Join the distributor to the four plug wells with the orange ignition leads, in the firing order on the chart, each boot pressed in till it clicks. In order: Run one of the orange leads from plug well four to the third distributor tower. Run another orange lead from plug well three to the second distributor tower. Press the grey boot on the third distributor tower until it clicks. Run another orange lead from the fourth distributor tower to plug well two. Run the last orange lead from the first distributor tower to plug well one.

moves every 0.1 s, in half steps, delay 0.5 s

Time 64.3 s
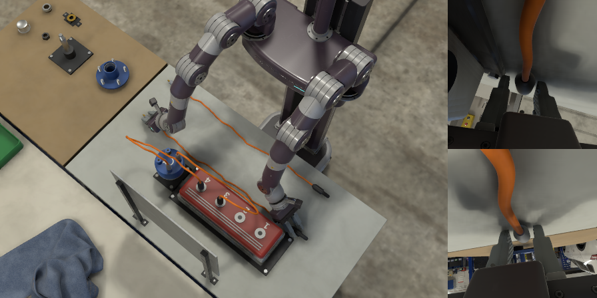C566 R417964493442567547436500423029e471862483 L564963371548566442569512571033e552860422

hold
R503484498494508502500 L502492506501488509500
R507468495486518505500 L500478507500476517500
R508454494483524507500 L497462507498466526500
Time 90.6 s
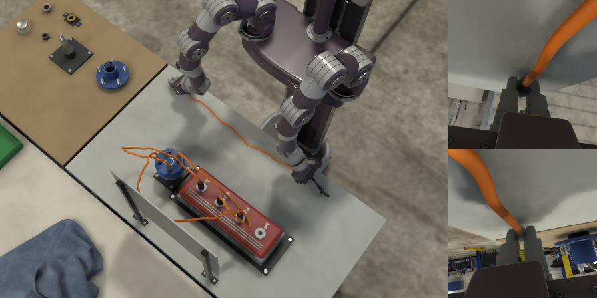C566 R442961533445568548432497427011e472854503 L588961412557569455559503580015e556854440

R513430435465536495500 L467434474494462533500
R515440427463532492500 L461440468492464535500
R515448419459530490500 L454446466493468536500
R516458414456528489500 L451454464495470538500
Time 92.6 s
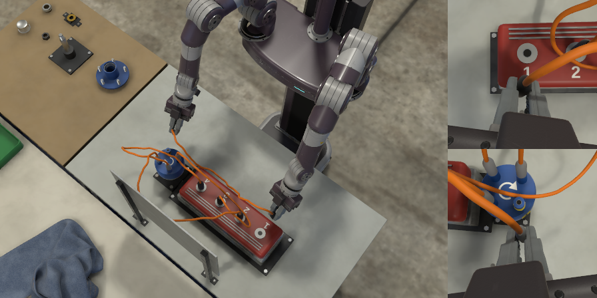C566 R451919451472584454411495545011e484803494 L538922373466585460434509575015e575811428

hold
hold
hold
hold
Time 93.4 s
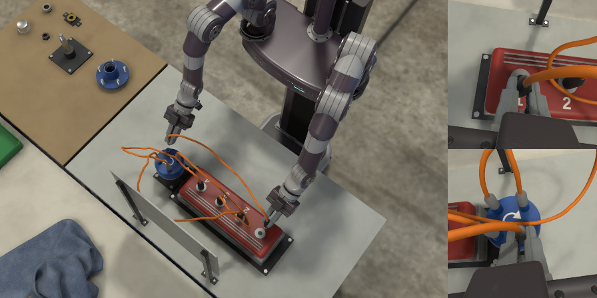C566 R448921444462574444417500556011e484811491 L533923368453574452428499569015e576819427

hold
hold
hold
hold
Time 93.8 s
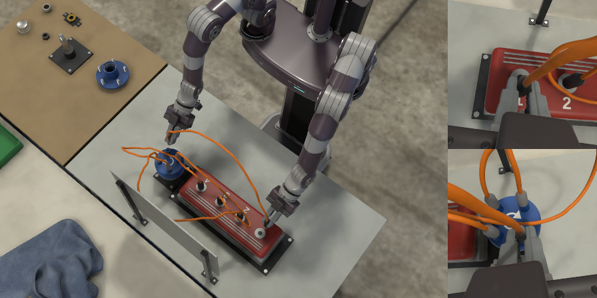C566 R448921444462574444417500556011e484811491 L533923368453574452428499569015e576819427

hold
hold
hold
hold
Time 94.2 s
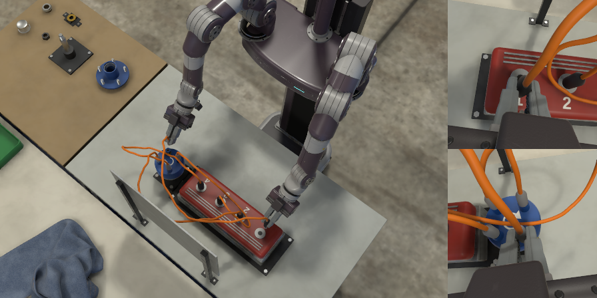C566 R448921444462574444417500556011e484811491 L533923368454575452428499569015e576819427

hold
hold
hold
hold
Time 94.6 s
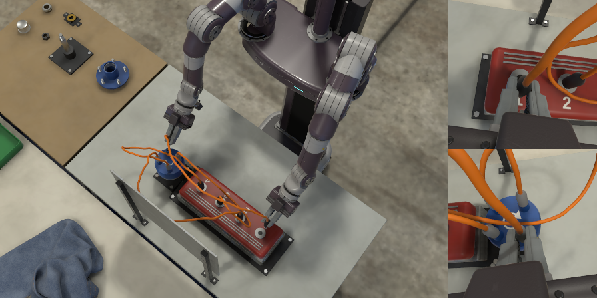C566 R448921444462574444417500556011e484811491 L533923368453575452428499569015e576819427

hold
hold
hold
hold
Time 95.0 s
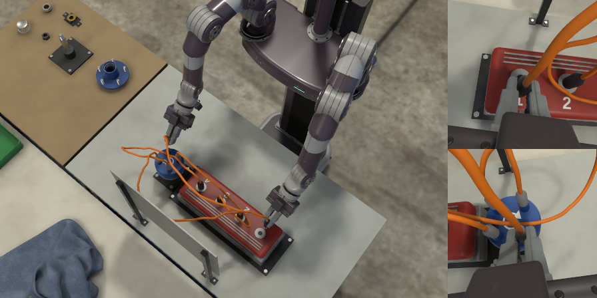C566 R448921444462574444417500556011e484811491 L533923368453575452428499569015e576819427

hold
hold
hold
hold
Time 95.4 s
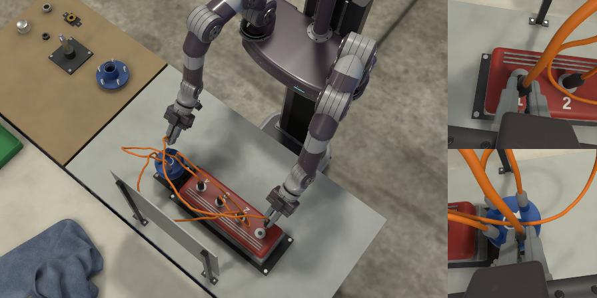C566 R448921444462574444417500556011e484811491 L533923368454575452428499569015e576819427

hold
hold
hold
hold
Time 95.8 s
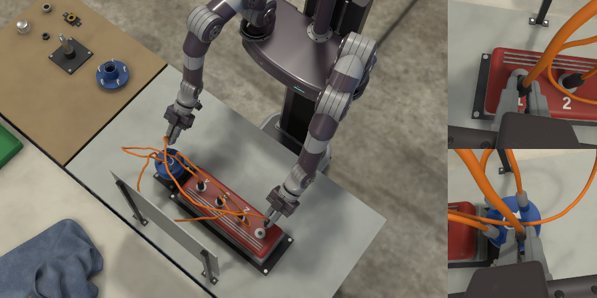C566 R448921444462574444417500556011e484811491 L533923368454575452428499569015e576819427

hold
hold
hold
hold
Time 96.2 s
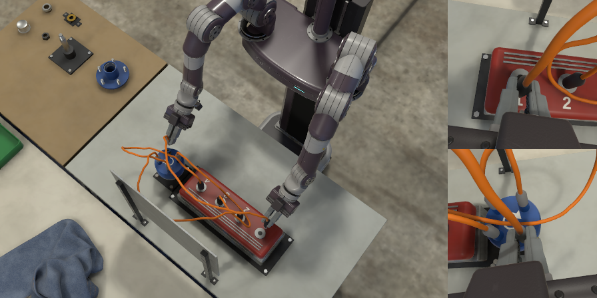C566 R448921444462574444417500556011e484811491 L533923368453575452428499569015e576819427

hold
R497502495498502501500 L493500493
R492508488 L484504484
R491512487498500504500 L479508480498500501500
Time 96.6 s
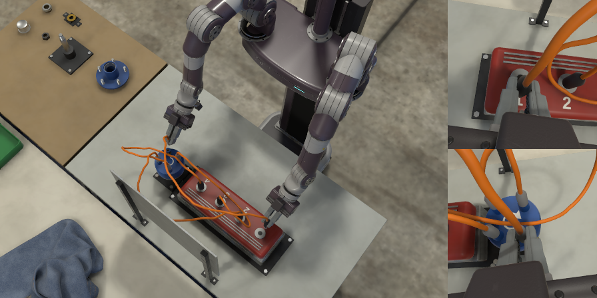C566 R448921444462574444417500556011e484811491 L533923368454575452428499569015e576819427

R493514490 L481510484
R498512497 L489510491
R501508502 L496510498
R502508503 L501510502
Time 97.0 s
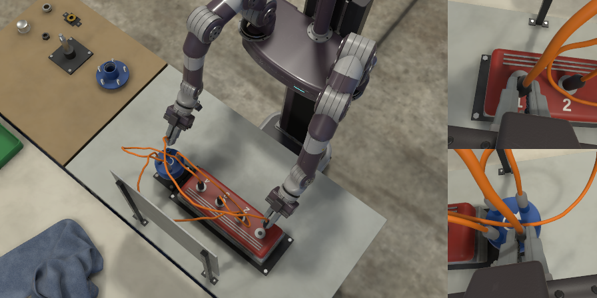C566 R447921443461574444418500557011e484812490 L532924367453575452428499569015e575820426

R501510502 L501512502
R501510502 L501512502
R501508502 L501510502
R503506501 L501506502
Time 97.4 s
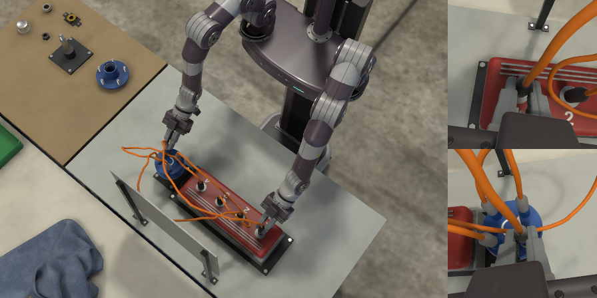C566 R446924441461573444418499557015e483816488 L528927364453574452428499569018e573823424

hold
hold
hold
R503510501 L501508502
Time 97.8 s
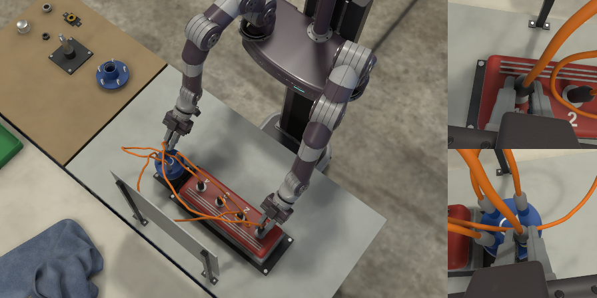C566 R445926441460572444418499557016e483818488 L528929364453574452428499569021e573826423

R504518502 L501518502
R503524501 L503524501
R503526501502500499500 L503528501
R503526501 L501530502
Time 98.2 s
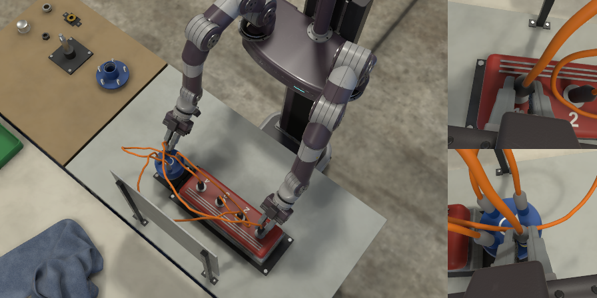C566 R445927441460572444418499557016e483818488 L528930364453574452428499569021e572827423

R503520501 L500536500
L500532500
L502524499
hold
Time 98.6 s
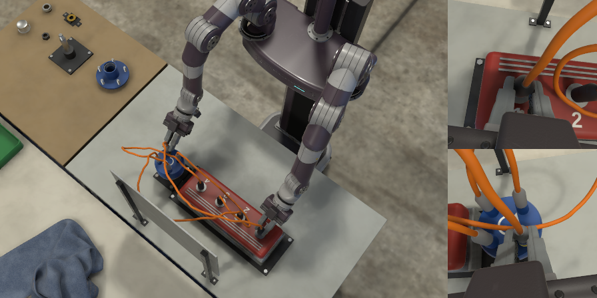C566 R446929441459571443418499557016e482820487 L528933364452573451428499569021e572830422

hold
R503512501 L501512502
R503504501 L501502502
R503498501 L501498502
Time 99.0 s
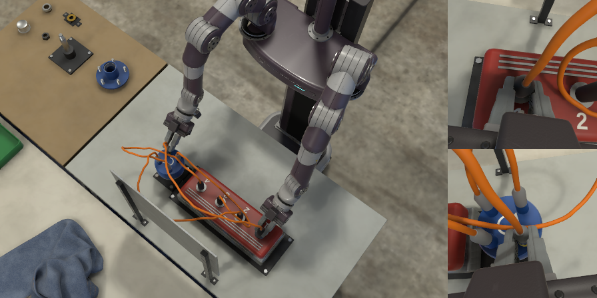C566 R446929441459571442418499557016e482822487 L528936364452573451428499569022e572833422

R504494502 L501494502
hold
hold
R504494502500500500515 L503494501498500501514
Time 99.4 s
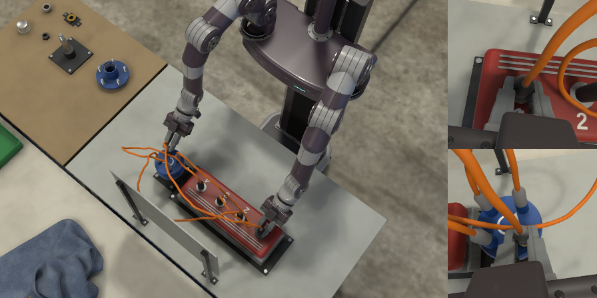C566 R445929441459571443418499557016e482821487 L528936364452573451428499569022e572833422

hold
hold
hold
L499500503
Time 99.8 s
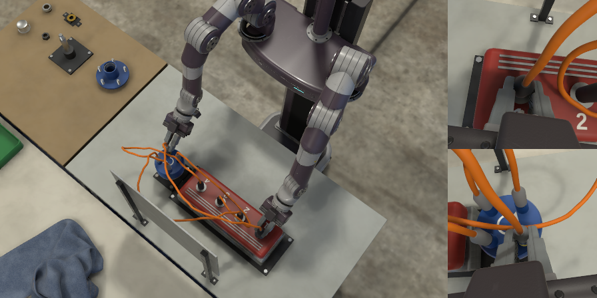C566 R445929441460573444418499557016e482820487 L528936364453574452428499569022e572832422

hold
hold
R501498502
hold
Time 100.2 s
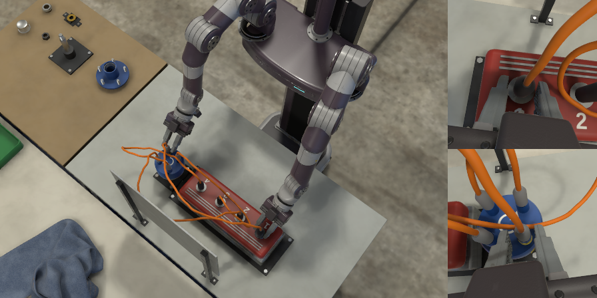C566 R446928441460573444418499557031e483820487 L529935364453574451428499569036e572831422

hold
hold
R510482515 L516478516
R522464531 L532456532
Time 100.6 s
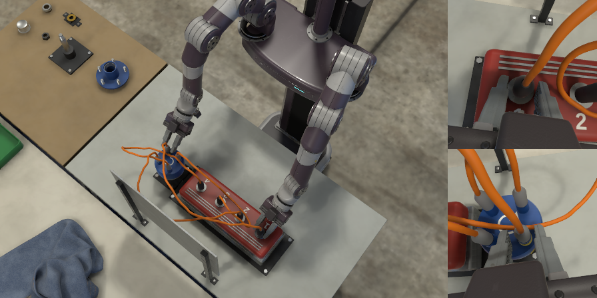C566 R446929441460573444418499557031e482820487 L528935364453574452428499569036e572831422

R531452549 L549446549
R538450561 L564448560
R545452571 L575454570
R547460579 L584462576
R546468580 L584472576
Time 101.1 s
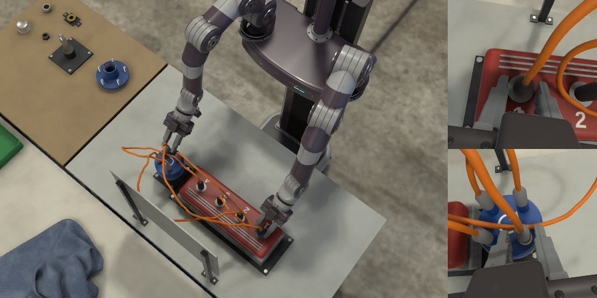C566 R446927442460573444418499557031e483818488 L529934365453574452428499569036e573830423

R541476576500500500540 L578478570502500499540
R533482562500500500540 L561484557502500499540
R526488545500500500540 L544490543500500500540
R514494524500500500523 L525496522500500500518
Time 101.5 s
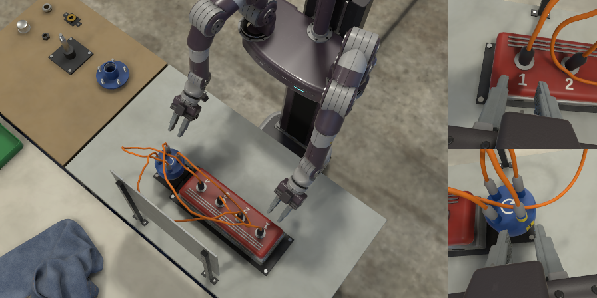C566 R454917454460572444418499557031e487807495 L542923377453574451428500569036e581816431

L510498508
R501500502
hold
hold
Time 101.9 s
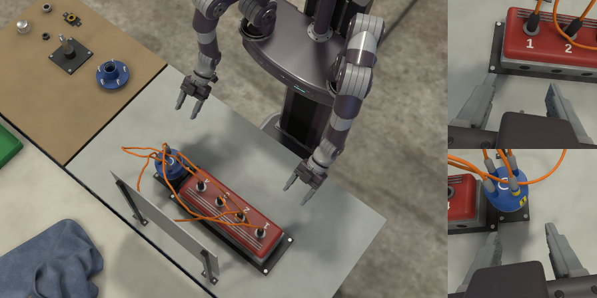C566 R463911469460572444418499557071e489800504 L558917391453574451428500569076e590808438

hold
hold
hold
hold
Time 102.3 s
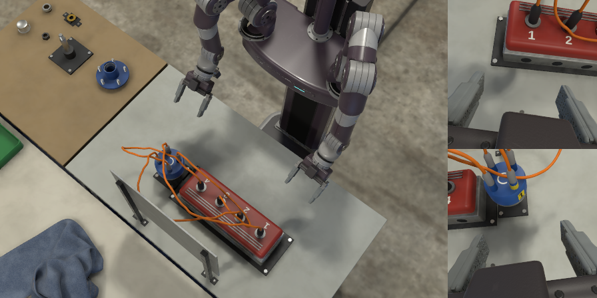C566 R464911472460572444418499557094e489800506 L561917394453574451428500569094e592807439

hold
hold
hold
hold
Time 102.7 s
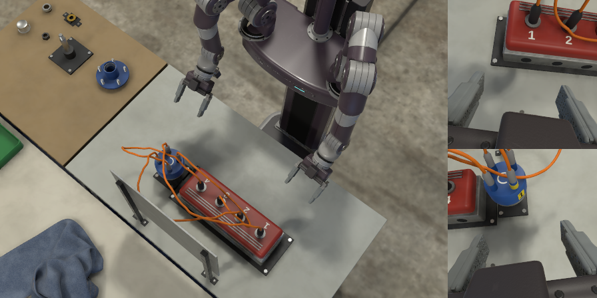C566 R464911472460572444418499557094e489800506 L561917394453574452428499569094e592807439

hold
hold
hold
hold
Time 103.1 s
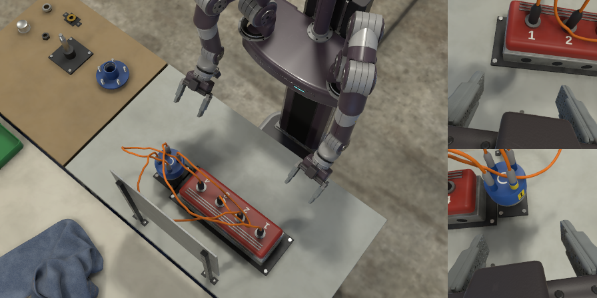C566 R464911472460572444418499557094e489800506 L561917394453574452428499569094e592807439

hold
hold
hold
hold
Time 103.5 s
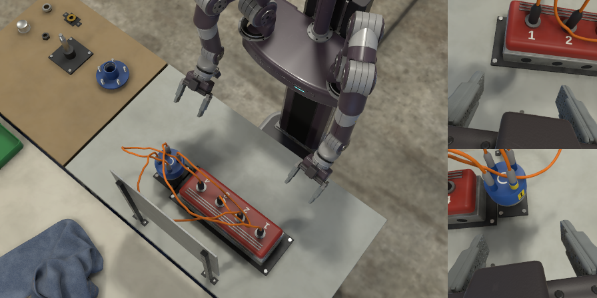C566 R464911472460572444418499557094e489800506 L561917394453574452428499569094e592807439

done
